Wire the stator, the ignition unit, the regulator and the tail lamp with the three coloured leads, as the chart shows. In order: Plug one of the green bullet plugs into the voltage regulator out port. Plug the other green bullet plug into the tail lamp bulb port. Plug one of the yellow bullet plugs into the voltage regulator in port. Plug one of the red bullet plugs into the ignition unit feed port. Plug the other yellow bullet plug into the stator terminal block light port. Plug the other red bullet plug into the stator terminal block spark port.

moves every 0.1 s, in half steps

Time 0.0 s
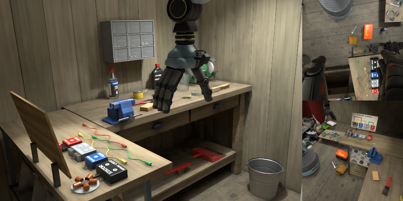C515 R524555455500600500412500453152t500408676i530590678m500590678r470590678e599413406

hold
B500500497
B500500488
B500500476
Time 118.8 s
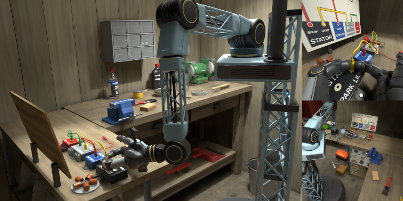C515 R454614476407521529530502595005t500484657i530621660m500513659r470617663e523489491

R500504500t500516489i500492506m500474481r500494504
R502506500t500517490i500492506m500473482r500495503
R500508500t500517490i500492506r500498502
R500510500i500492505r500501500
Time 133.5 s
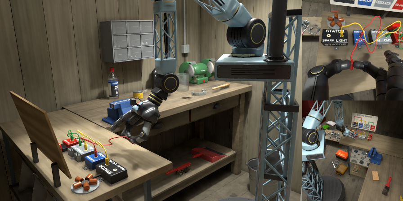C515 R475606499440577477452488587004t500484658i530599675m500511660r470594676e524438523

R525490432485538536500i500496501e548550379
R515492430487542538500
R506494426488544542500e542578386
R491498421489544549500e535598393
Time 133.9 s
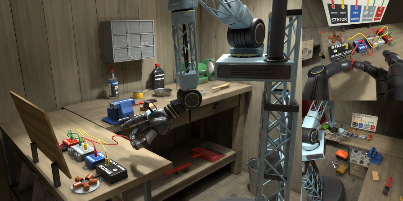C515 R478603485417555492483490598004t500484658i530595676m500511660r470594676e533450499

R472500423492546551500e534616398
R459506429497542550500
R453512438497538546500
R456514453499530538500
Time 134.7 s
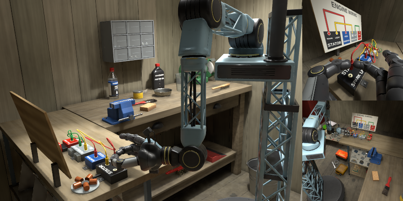C515 R464606465405510530530497595004t500484658i530595676m500511660r470594676e540488477

R498500500t500513491i500496502m500479486r500497501
Rt500510494i500495502m500484490r500496502
Rt500509494i500498501m500486491r500498501
Ri500501500r500501500
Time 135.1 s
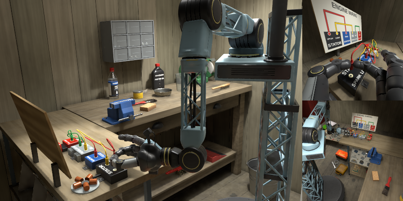C515 R464606465405509529529498596004t500483658i530591678m500511660r470591678e540489476

hold
Ri500502499r500503499
hold
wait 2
R502502500498500500500
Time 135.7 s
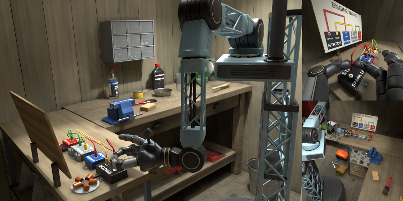C515 R464606465405509529529498596004t500483658i530594677m500511660r470594677e540489476

R506506499496500499500
R508508500494500499500
R506508501
R502508502496500497500
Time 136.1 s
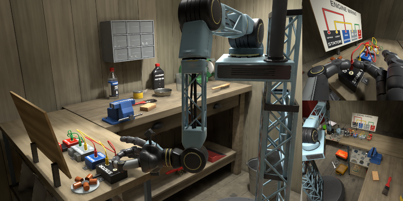C515 R465608465405511529529501596004t500483658i530594677m500511660r470594677e540489477

R500508502
R498506502498500500500
R496508501
R493508503
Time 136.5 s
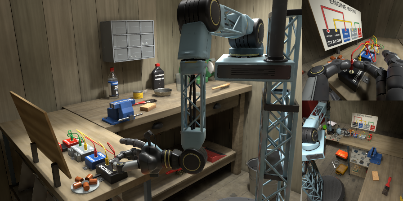C515 R464610465405512529529502596004t500483658i530594677m500511660r470594677e539490477

R495510503
R498510502
R500510500
R502508500i500501500m500485490
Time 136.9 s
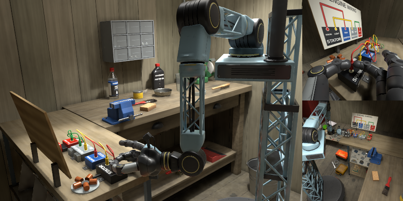C515 R464612466405512529529502596004t500483658i530594677m500511660r470594677e538492477

R502508500t500512493m500482488
Rt500514492m500479486
Rt500515490m500476483
Rt500517489m500474481
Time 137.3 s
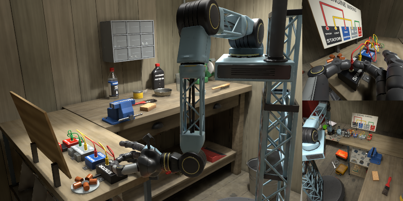C515 R464613466405512529529502596004t500483658i530595677m500511660r470594677e538493477

Rt500519487m500472478
Rt500512493m500481488
R502504500t500502499m500496498
Rt500499500m500501500
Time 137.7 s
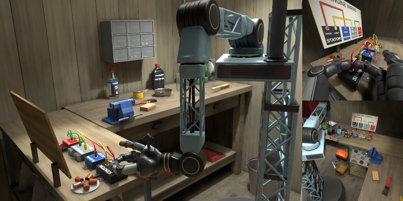C515 R464613466405512529529502596004t500483659i530595677m500511660r470594677e538493477

R500502500499500496500
R498498502497500493500t500498500m500501500
R494498501498500491500m500502500
R492500500498500491500t500495500m500504500
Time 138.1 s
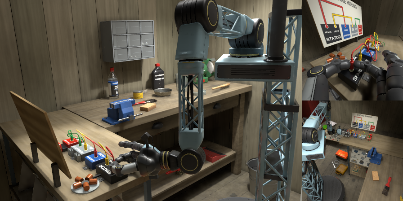C515 R463613466406517529529502596008t500482658i530595677m500513660r470594677e537491478

R492502500498500491500i500514493m500506500r500514493
R496502501497500493500t500498500i500517491m500506500r500517491
Ri500516490m500503500r500521487
Rt500501500i500512491r500515489
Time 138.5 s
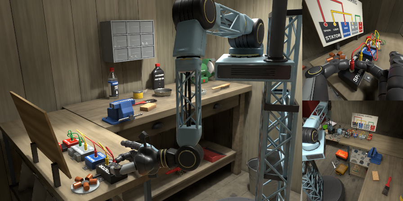C515 R462614466406521528529502596016t500479658i530612667m500518660r470613666e536488480

Ri500511491r500513490
Ri500511491r500508493
Rr500505496
Rt500502500m500499500r500503498
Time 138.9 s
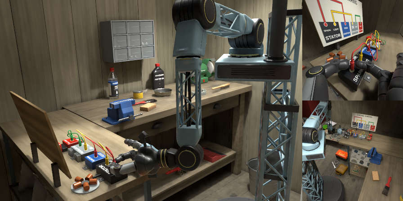C515 R462614466406521528529502596015t500479658i530623658m500518660r470624657e536488480

Rt500505500m500495500
R500500500
R500502500t500505500m500495500
Rt500501498m500497498
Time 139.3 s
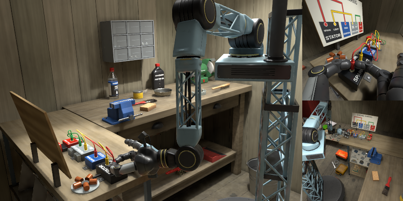C515 R462614465406521528529502596008t500483659i530624657m500515661r470623658e536489480

Rt500507494i500496504m500486491r500498501
Rt500514490i500493506m500476483r500495504
R500502502t500517489i500493506m500473481r500492506
R500504500i500492506r500494505
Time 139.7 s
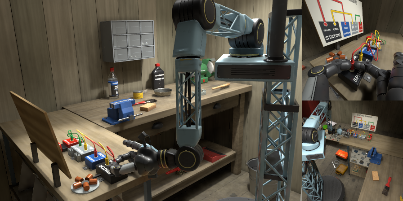C515 R462614466406521528529502596004t500485656i530618663m500512658r470612667e535489480

R500506500t500517490i500492506m500473483r500496503
R500508500i500492506r500498501
R500510500i500492505
R500512500i500492505m500473482
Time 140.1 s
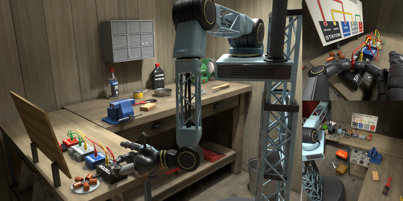C515 R462614466406521528529502596004t500485657i530607670m500512659r470605672e535489480

R500514502r500502498
R500516502i500494503
hold
Ri500496502
Ri500496502
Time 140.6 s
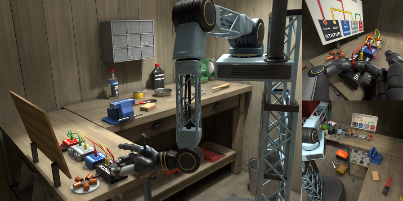C515 R462616466406521528529502596004t500485657i530600674m500512659r470602674e535491480

hold
hold
R500502500i500497501
R500496500e507496495
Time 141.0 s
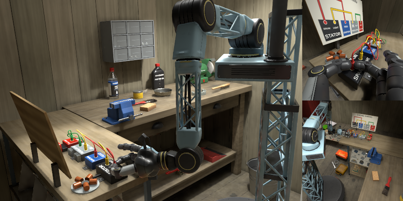C515 R462615466406521528529502596004t500485657i530597676m500512659r470602674e535490480

R500494502
hold
R500500500
R500504500
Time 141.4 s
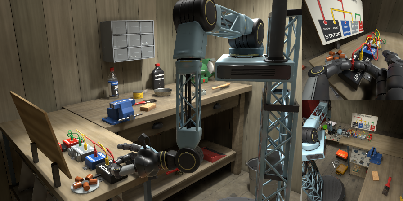C515 R462615466406521528529502596004t500485657i530595676m500512659r470602674e536490479

hold
hold
R500502500t500510494m500483490r500504498
R502500500t500502499m500496499r500501500
R502500498t500499500m500499500
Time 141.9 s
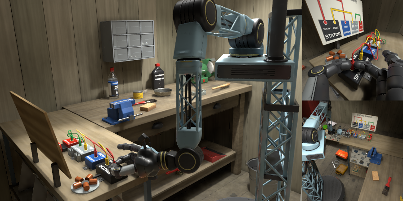C515 R462615466406521528529502596005t500484657i530595676m500513659r470604673e536490479

R502500498m500500499
R506498499t500499499m500500499
R511494498m500500499
R519488496t500496500i500505497m500504500r500506497
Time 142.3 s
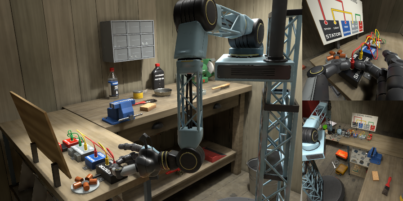C515 R464615465406521528529502596007t500483657i530595676m500514659r470601675e537490479

R525480495t500492500i500516491m500508500r500513491
R535466497t500490501i500520488m500511501r500517488
R545452498t500488502i500519488m500512501r500512491
R553440502t500490502i500514490m500510501r500511491
